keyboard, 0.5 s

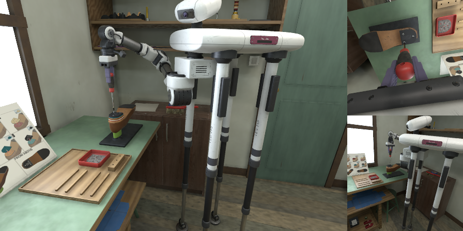R -326 178 1006, -3 100 1, -13 1 -99, 32. Base. Camera 521, 1 35 94, 100 -2 0

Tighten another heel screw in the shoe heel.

> q12 x9
